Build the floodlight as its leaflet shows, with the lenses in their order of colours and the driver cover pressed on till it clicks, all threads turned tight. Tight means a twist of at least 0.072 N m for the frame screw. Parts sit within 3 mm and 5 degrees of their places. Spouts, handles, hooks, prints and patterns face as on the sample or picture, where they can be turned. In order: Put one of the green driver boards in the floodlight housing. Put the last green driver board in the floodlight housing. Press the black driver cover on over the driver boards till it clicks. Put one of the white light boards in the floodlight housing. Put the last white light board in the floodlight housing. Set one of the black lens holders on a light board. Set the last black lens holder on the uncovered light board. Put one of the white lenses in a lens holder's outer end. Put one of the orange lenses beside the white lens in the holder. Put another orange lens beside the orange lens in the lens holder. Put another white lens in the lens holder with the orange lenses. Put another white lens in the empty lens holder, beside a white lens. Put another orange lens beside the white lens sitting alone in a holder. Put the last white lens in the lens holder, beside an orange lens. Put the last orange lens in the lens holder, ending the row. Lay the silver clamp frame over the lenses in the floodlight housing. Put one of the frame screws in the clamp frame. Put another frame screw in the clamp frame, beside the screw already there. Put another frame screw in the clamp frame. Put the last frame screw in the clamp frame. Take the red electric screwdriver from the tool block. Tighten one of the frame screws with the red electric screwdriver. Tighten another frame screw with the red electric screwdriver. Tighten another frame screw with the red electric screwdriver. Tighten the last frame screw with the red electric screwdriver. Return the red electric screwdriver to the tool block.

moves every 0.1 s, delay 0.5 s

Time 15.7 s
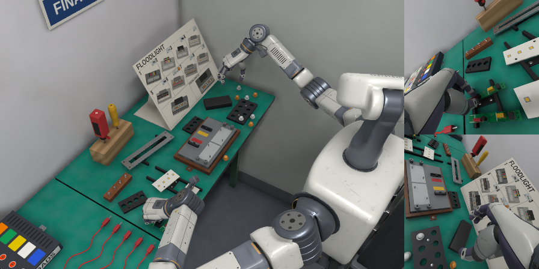C545 R532721551500600500403500476065t515507624i523587626m506587625r490540566l478539560e610708513 L463756407489599505593512465000t515461624i517445626m507456567r490460559l479460554e480695315

L518486543499501499500e486507547
L522489551499501498500r500498499l500499499e487511557
L524491554499501498500e489508561
L523492553
L524493554500501499500
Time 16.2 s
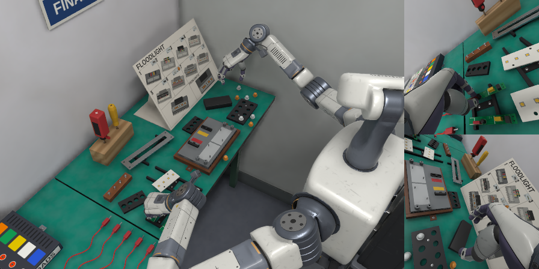C545 R532721551500600500403500476065t515507624i523587626m506587625r490540566l478539560e610707513 L465751411489599505593512465000t515461624i517445626m507455564r490459557l479460552e479694317

L523494553500501498500
L523495553e507504558
L523496553500501499500e510500557
L524496553500501499500e514499557
L524497553500501499500e517500553
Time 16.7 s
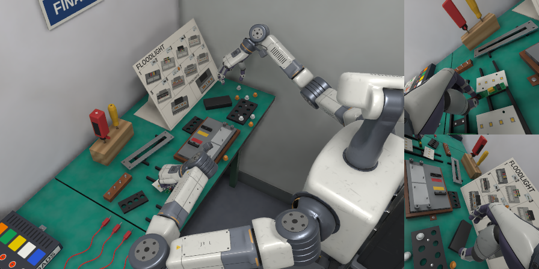C545 R532721551500600500403500476065t515507624i523587626m506587625r490540566l478539560e610707513 L476747436491600504593510464000t515461624i517445626m507455563r490457556l478458551e473698344

L524498553500501498500e521500552
L524500554t502492497e524499550
L523501553500501499500
L521504547501501499500
L516507537501501499500
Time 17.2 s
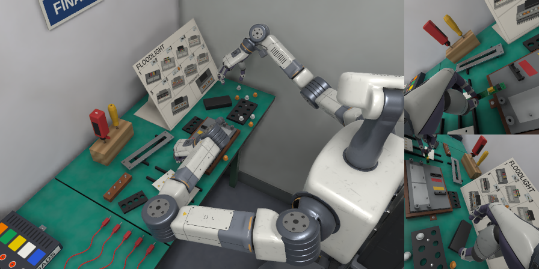C545 R532721551500600500403500476065t515507624i523587626m506587625r490540566l478539560e610707513 L489744466494600503592507462000t515461624i517445626m507455563r490457556l478458551e478700379

L510507522
L504504510
hold
hold
hold
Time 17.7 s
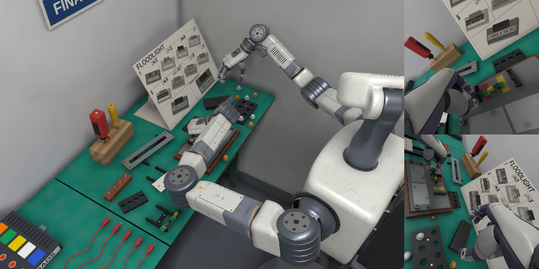C545 R532721551500600500403500476065t515507624i523587626m506587625r490540566l478539560e610707513 L499745489497600503592504461000t516461624i517445626m507455563r490457556l478458551e489700399

hold
hold
L499502500495503496500
L498504501490506493500
L498504501491505494500
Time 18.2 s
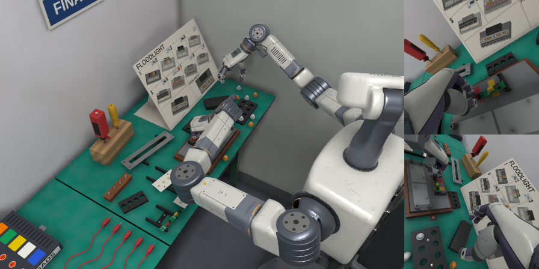C545 R532721551500600500403500476065t515507624i523587626m506587625r490540566l478539560e610707513 L500747493497600504592505460000t516461624i517445626m507455563r490457556l478458551e493701403

L499504501
L500503501
L501502502
L501503501503500499500
L500504500504499497500
L497503500504498497500
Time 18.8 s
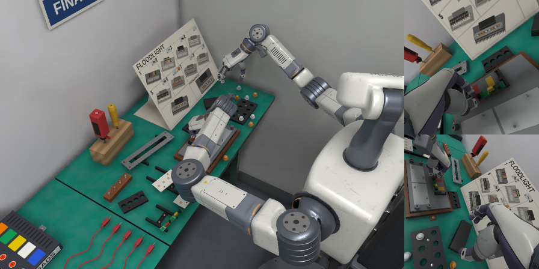C545 R532721551500600500403500476065t515507624i523587626m506587625r490540566l478539560e610707513 L500748492503600494589494455000t516461624i517445626m507455563r490457556l478458551e494700405

L496503501502497500500
L498503500503497505500e499498499
L502502499505499509500
L503501498507500511500
L503502498506501509500
